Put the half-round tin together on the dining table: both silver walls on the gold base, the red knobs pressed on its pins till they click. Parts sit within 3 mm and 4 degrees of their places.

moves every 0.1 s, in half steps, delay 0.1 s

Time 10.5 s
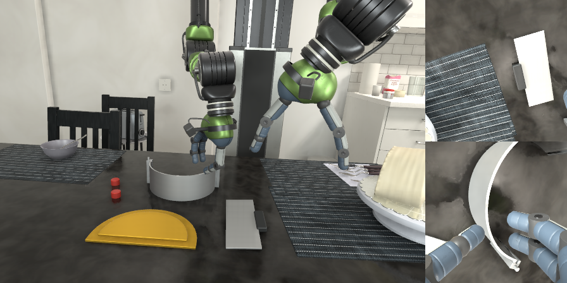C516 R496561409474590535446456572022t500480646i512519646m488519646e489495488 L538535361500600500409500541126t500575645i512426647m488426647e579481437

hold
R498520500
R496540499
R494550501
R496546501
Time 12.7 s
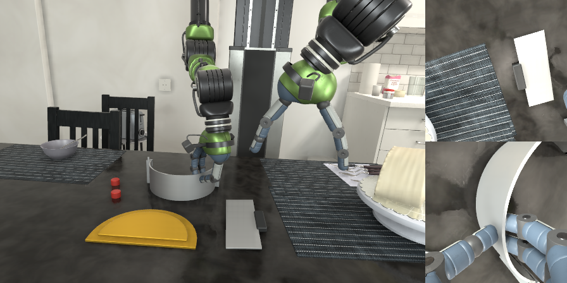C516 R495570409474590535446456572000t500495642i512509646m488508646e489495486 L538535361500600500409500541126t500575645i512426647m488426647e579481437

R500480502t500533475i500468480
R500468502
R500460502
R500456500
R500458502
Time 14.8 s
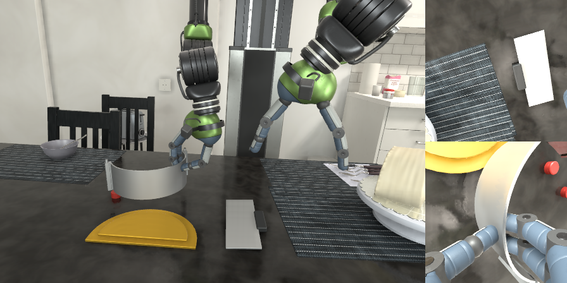C516 R482560401457590511414456526000t500495642i512509646m488508646e487495485 L538535361500600500409500541126t500575645i512426647m488426647e579481437

R468496484498434502500
R468496486498434502500
R468496486498434502500
R470494486498434502500t500532478i500467478m500467478
R470494486498434502500
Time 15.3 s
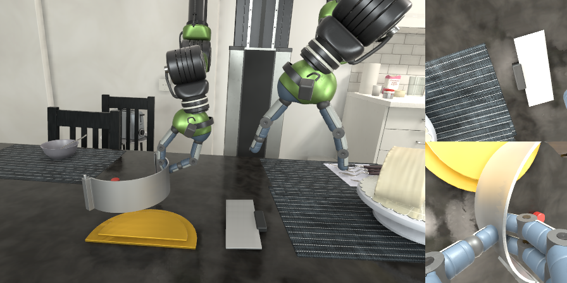C516 R476559397456590491411456488000t500495642i512509646m488508646e486495486 L538535361500600500409500541126t500575645i512426647m488426647e579481437

R470496486498434502500
R470496488498434502500
R472496488498434502500
R472496488498434502500
R472496488498434502500
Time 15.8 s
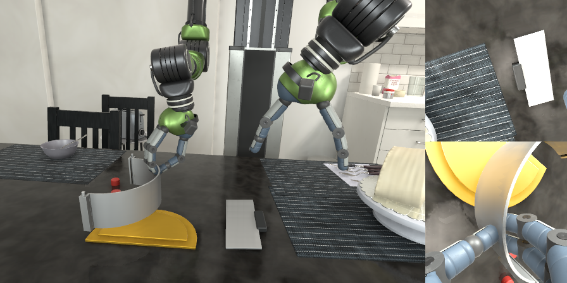C516 R470559393465589472426455450000t500494643i512509646m488508646e484495487 L538535361500600500409500541126t500575645i512426647m488426647e579481437

R472498488498434502500
R472498488498434502500t500531479i500466477
R472496488498434502500
R472496488498434502500
R472496486498434502500
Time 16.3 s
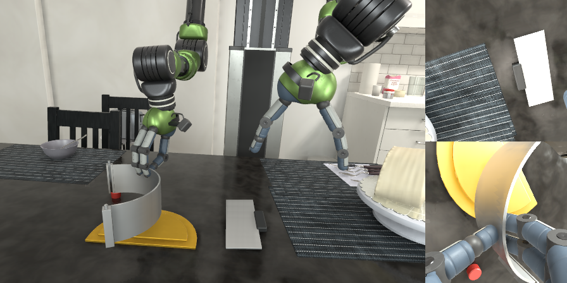C516 R464559390481589458457454422000t500494643i512509646m488508646e482495485 L538535361500600500409500541126t500575645i512426647m488426647e579481437

R474498487498434502500
R474498487498432502500
R474498489498432500500
R474498487498434500500
R476498487498434500500
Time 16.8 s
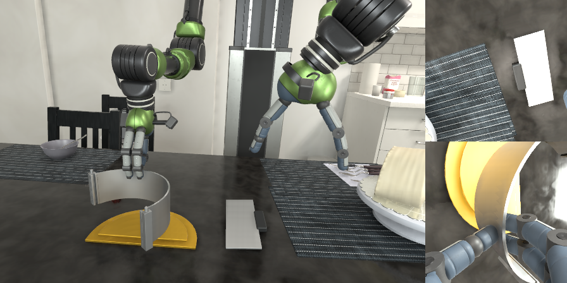C516 R458559386504588453502453412000t500494643i512509646m488508646e478493481 L538535361500600500409500541126t500575645i512426647m488426647e579481437

R478500489496434503500
R478500489496434503500
R481502490498436502500t500531480i500466476m500467477
R483504492498440500500
R487510496498452500500
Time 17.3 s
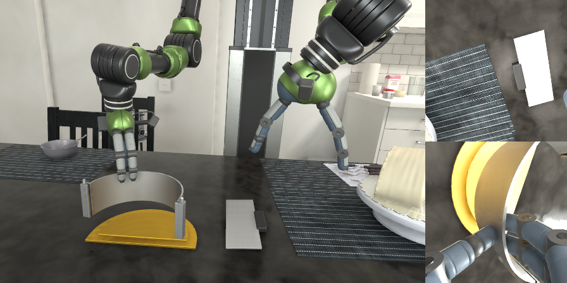C516 R455560384522588458538452421000t500494643i512508646m488508646e476491476 L538535361500600500409500541126t500575645i512426647m488426647e579481437

R494516499498466500500
hold
R500506502
hold
hold
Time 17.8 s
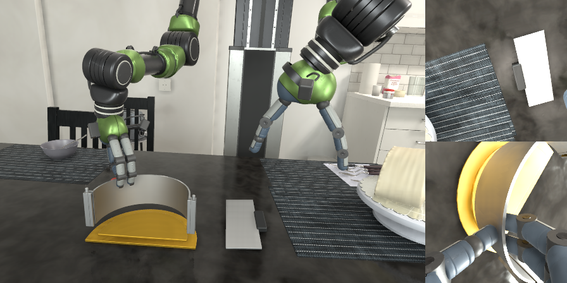C516 R454562384530588463553452430000t500494643i512508646m488508646e474490473 L538535361500600500409500541126t500575645i512426647m488426647e579481437

hold
hold
R502496502500500498500
hold
Rt500530481
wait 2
R500512500500498498500
R498524500502498498500
R498530500
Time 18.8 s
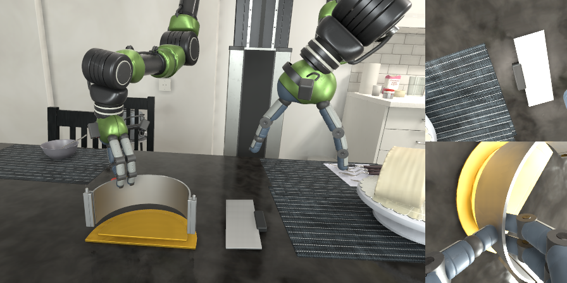C516 R454564383531588463553452430000t500494643i512508646m488508646e473490472 L538535361500600500409500541126t500575645i512426647m488426647e579481437

R498526502
R500522502500500500500i500465475m500466476
R500516502
hold
hold
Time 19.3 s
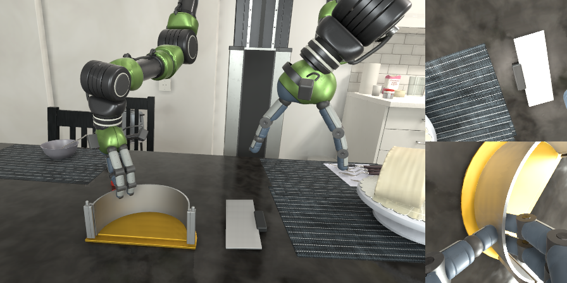C516 R453569383531588464553453430000t500494643i512508646m488508646e473489470 L538535361500600500409500541126t500575645i512426647m488426647e579481437

hold
R502502502500500500500t500523487i500473482m500473483 L518496498500498500500
R502498502t500508496i500490495m500490495 L536492495500494500500
R502478502t500499500i500501500m500501500 L557492490500488500500
R504456503500498500500t500498500i500502500m500502500 L571496489500484500500
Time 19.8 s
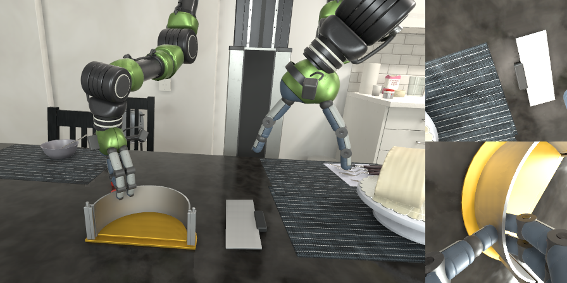C516 R453569383531588464553453430000t500493643i512509646m488509646e473489470 L541535360500600500408500539126t500575645i512426647m488426647e581482437

R514438502499482504500t500497500i500502500m500503500 L567502491500484500500
R531436502497464508500t500500499i500499499m500499499 L558506494500488500500
R555450501496444515500t500496500i500504500m500504500 L536504497
R577466500494430519500t500485501i500514500m500513500
R593478498493422521500t500476502i500522501m500522501 L506500499
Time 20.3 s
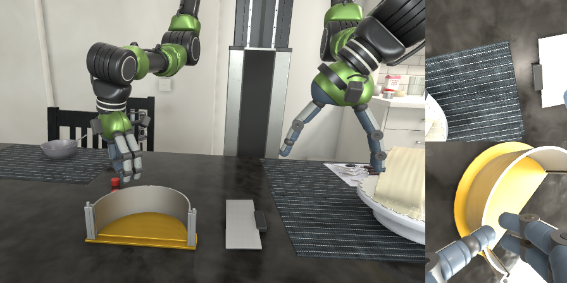C516 R459559383533589470569455443007t500489643i512513646m488513646e477491473 L552535358500600500405500531126t500575645i512426647m488426647e585483438

R601486499493420521500t500471502i500527501m500527501
R605490498493420521500t500472501i500528500m500528500
R607492500495420521500m500520500
R609494502495418521500t500489500
R611496499493418521500
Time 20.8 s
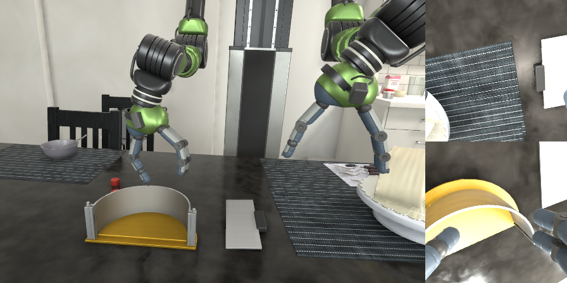C516 R477556383532593483593465487075t500453646i512546647m488545647e483492476 L552535358500600500405500531126t500575645i512426647m488426647e585483438

R613498499493418521500
R613502499493420521500
R611504501493420521500
R611508501492420519500
R609512502492420519500
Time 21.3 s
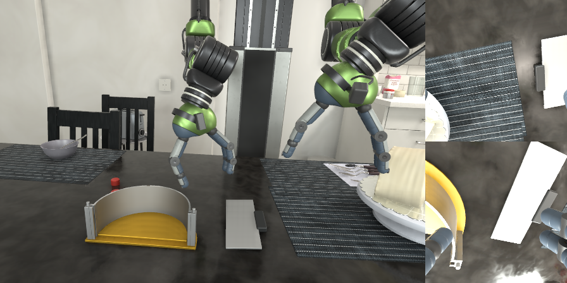C516 R502557383522597497586482548084t500449646i512550646m488550647e491493478 L552535358500600500405500531126t500575645i512426647m488426647e585483438

R609514500492420519500
R607520500493420521500
R603528500493420521500
R591538502494424519500
R577548502494430517500
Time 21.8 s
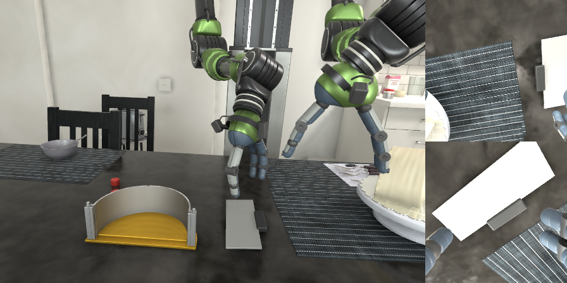C516 R522560382509600501552494585084t500449646i512550646m488550647e497492478 L552535358500600500405500531126t500575645i512426647m488426647e585483438

R551556503496448513500
R529556502497468506500
R510540503498484502500
hold
hold
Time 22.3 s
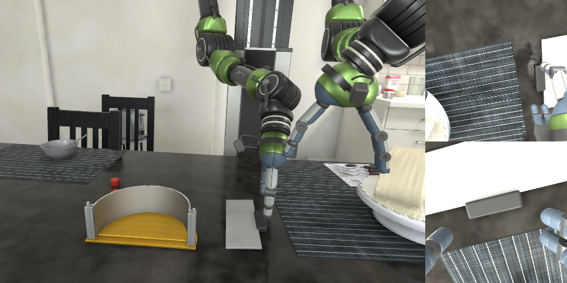C516 R532571382500600500520500598084t500449646i512550646m488550647e501490475 L553535358500600500405500531126t500575645i512426647m488426647e585483438

hold
hold
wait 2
R496498501
hold
hold
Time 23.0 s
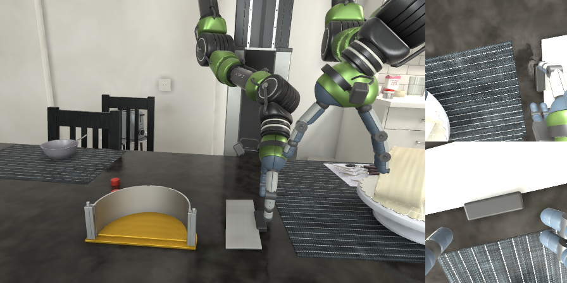C516 R532572382500600500519500598084t500449646i512550646m488550647e501490475 L552535358500600500405500531126t500575645i512426647m488426647e585483438

hold
hold
R499514504
R497528504
R495542505
R494546503
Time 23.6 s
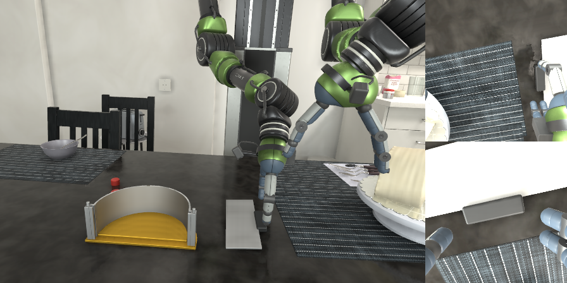C516 R532575383500600500519500598084t500449646i512550646m488550647e501490474 L552535358500600500405500531126t500575645i512426647m488426647e585483438

R496542503
R498532502
R500518502
R500508502
hold
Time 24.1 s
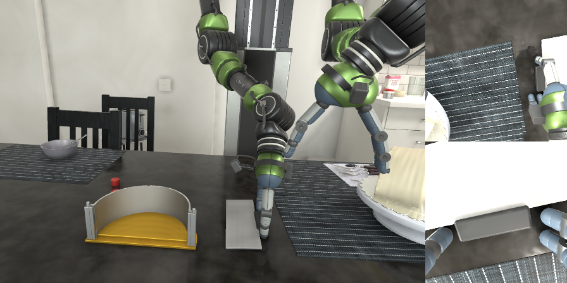C516 R532582383500600500519500598084t500449646i512550646m488550647e502488471 L552535358500600500405500531126t500575645i512426647m488426647e585483438

Rt500503500i500495500m500496500
Rt500511500i500488500m500488500
Rt500511500i500488500
Rt500511500i500488500m500488500 L500498502
Rt500498500i500499500m500490500
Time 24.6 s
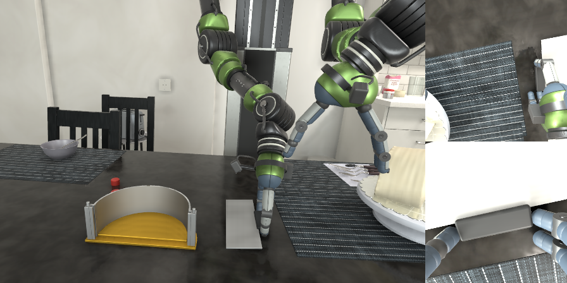C516 R532582383500600500519500598067t500457646i512541646m488542647e502488471 L552535358500600500405500531126t500575645i512426647m488426647e585483438

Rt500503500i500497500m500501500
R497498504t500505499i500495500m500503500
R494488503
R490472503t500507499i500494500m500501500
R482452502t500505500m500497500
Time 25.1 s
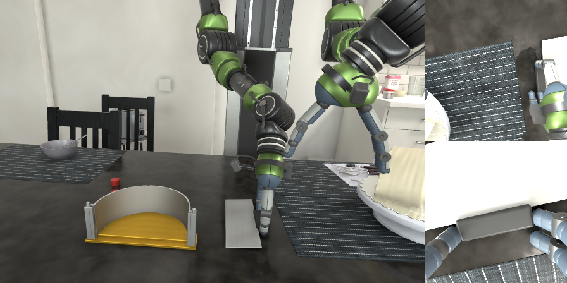C516 R531580383500600500519500598065t500459645i512541647m488540647e502489472 L553536358500600500405500531126t500575645i512426647m488426647e585483438

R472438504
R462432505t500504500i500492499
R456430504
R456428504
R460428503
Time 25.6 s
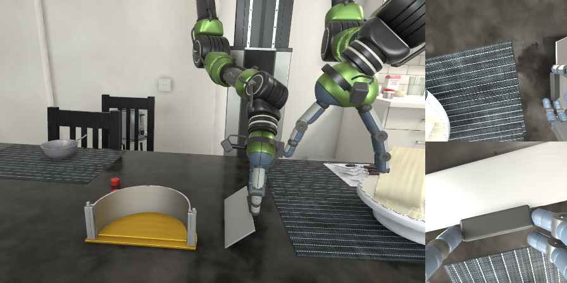C516 R525569383500600500519500598063t500459646i512541647m488537647e498492478 L553535358500600500405500531126t500575645i512426647m488426647e585483438

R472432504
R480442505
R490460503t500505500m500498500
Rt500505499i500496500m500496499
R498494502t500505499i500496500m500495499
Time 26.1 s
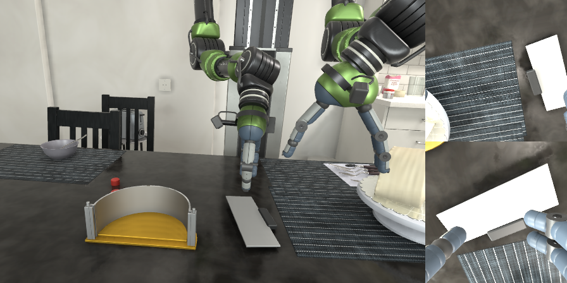C516 R520557383500600500519500598055t500463645i512534646m488537647e495493482 L553535358500600500405500531126t500575645i512426647m488426647e585483438

Rt500501500i500500501m500499500
Rt500504500i500497500m500497500
Rt500500501i500501501m500499501
R506500503500498500500t500491500i500509500m500508500
R523504505500494500500t500482500i500518500m500517500
R541514507500488500500t500484500i500516500m500516500
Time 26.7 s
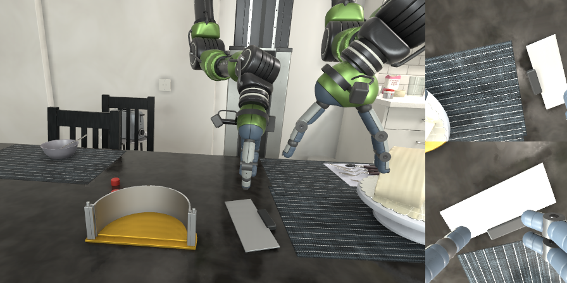C516 R520557383500600500519500598052t500465645i512534647m488534647e495493482 L553535358500600500405500531126t500575645i512426647m488426647e585483438

R559530506500480500500t500490500
R568544507500474500500
R570556507500470500500
R555560507498474500500
R533554506498482498500
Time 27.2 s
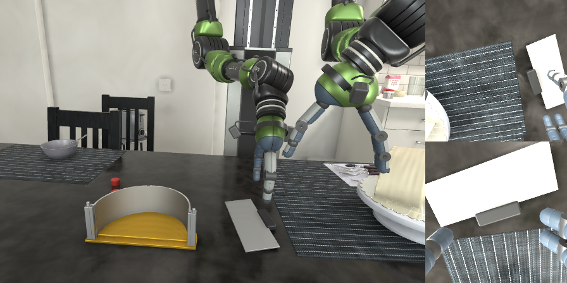C516 R531564384500600501505499600083t500449645i512549647m488550647e498492480 L553535358500600500405500531126t500575645i512426647m488426647e585483438

R515540504
R504524503500496498500
hold
hold
hold
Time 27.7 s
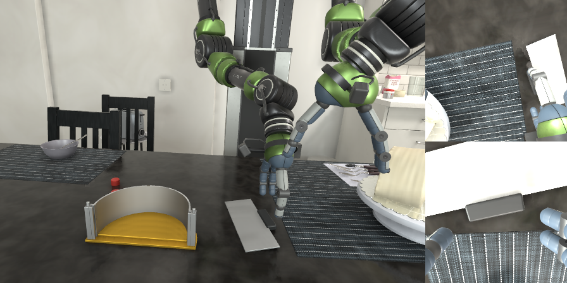C516 R536572385500600500497500600083t500449645i512549647m488550647e500491478 L553535358500600500405500531126t500575645i512426647m488426647e585483438

hold
R498512502
R496526503500502500500
R496542503
R496546503
R498542502502500500500
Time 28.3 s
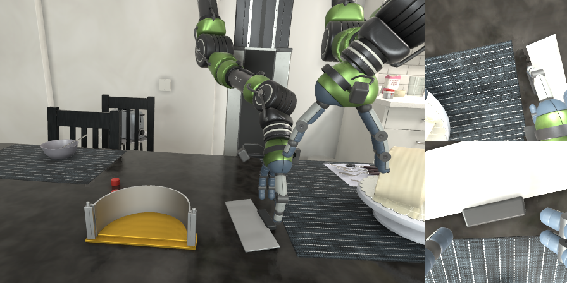C516 R535575385500600500498500600083t500449645i512549647m488550647e500491476 L553535358500600500405500531126t500575645i512426647m488426647e585483438

R498532502
R498518502
R498508502
hold
Rt500505500i500496500m500496500
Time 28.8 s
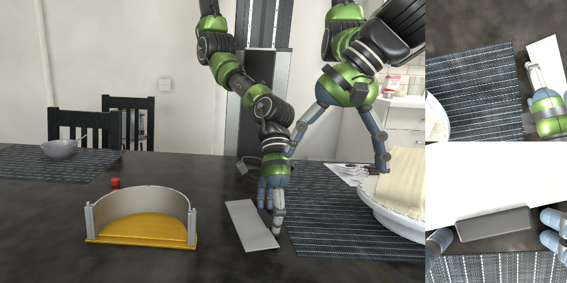C516 R535582385500600501498499600083t500449645i512549647m488550647e502489473 L553535358500600500405500531126t500575645i512426647m488426647e585483438

Rt500512500i500488500m500488500
Rt500512500m500488500
Rt500512500i500488500m500488500
Rt500501500i500501500m500501500
Rt500503500i500498500m500501500
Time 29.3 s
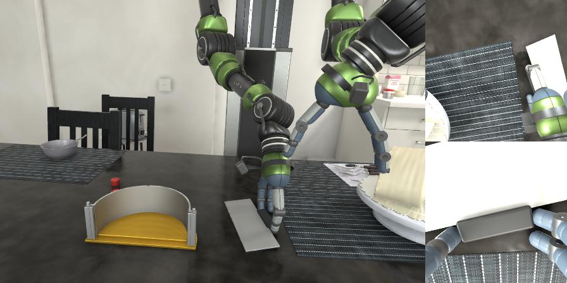C516 R535582385500600501498499600064t500458645i512541647m488538647e502489473 L553535358500600500405500531126t500575645i512426647m488426647e585483438

Rt500505500i500495500m500500499
Rm500498500
Rt500508499i500492499m500495500
Ri500491499
hold
Rt500508499i500490499m500497499
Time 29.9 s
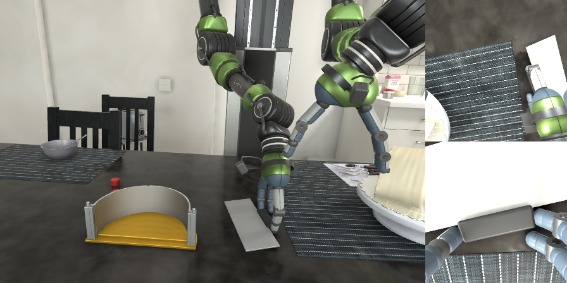C516 R535582385500600501498499600062t500460645i512542647m488535646e501490473 L553535358500600500405500531126t500575645i512426647m488426647e585483438

hold
R498494502
R496480503
R488462500
R477444497
R467434496
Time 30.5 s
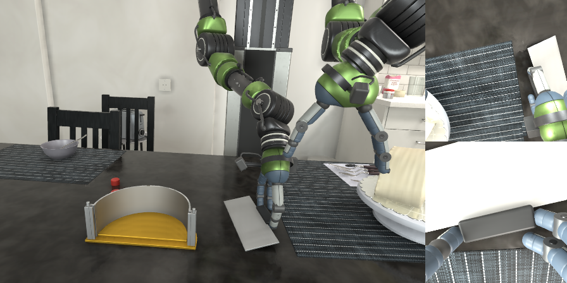C516 R534577385500600501498499600060t500461645i512542647m488532645e500491476 L553535358500600500405500531126t500575645i512426647m488426647e585483438

R459430495
R457428494
R459428495
R467430496
R476436499
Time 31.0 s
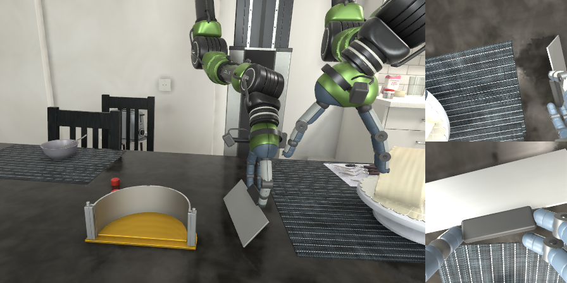C516 R526564383500600501498499600060t500461645i512542647m488532645e496493480 L553535358500600500405500531126t500575645i512426647m488426647e585483438

R484450500
hold
hold
hold
hold
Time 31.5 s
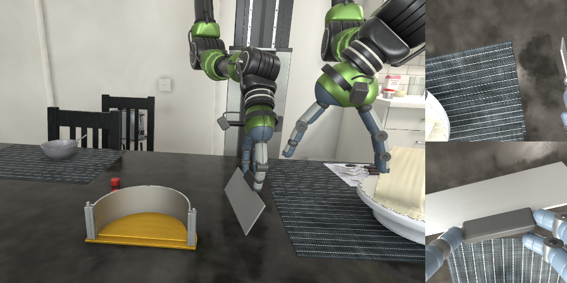C516 R524557383500600501498499600060t500461645i512542647m488532645e495493482 L553535358500600500405500531126t500575645i512426647m488426647e585483438

R483480496498506498500i500489499
R464460489496514497500
R437438480493530493500
R418428475490542489500
R408426472488554487500
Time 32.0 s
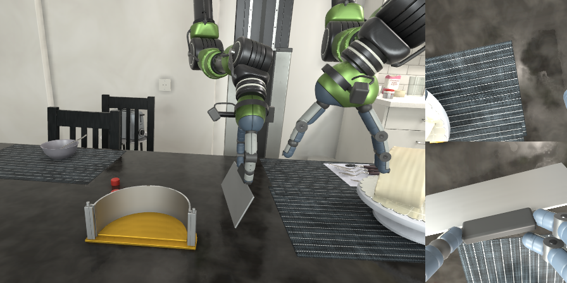C516 R518551381503600499507501600060t500461645i512542647m488532645e493494482 L553535358500600500405500531126t500575645i512426647m488426647e585483438

R406432472486560486500
R410442474484564484500
R416452475484564484500
R420460476484564484500
R424466478486564484500
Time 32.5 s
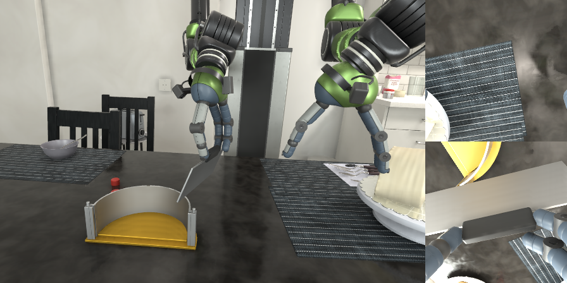C516 R499539374511598485549508587060t500461645i512542647m488532645e489494483 L552535358500600500405500531126t500575645i512426647m488426647e585483438

R427470479486564484500
R431474479486566484500
R433478481484566484500
R435482480484566484500
R437488482484564484500
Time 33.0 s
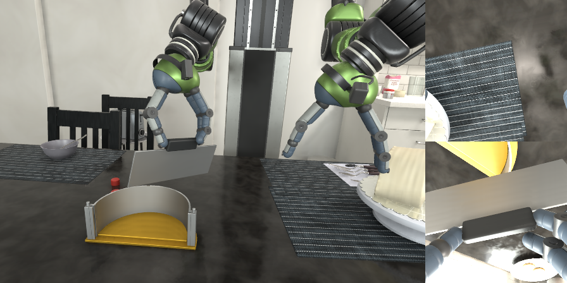C516 R485533369512594469583507555060t500461645i512542647m488532645e487494482 L552535358500600500405500531126t500575645i512426647m488426647e585483438

R439492482486564484500
R441498484486564484500
R446504485486564484500
R452516486486564484500
R458524487486560486500
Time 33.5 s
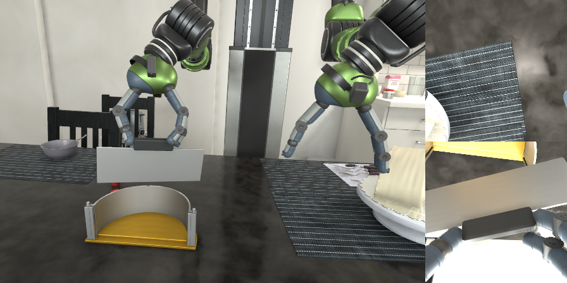C516 R472533365506589455599499512060t500461645i512542647m488532645e486493479 L552535358500600500405500531126t500575645i512426647m488426647e585483438

R471536492489548489500
R481540496493532493500
R492532499496518497500
hold
hold
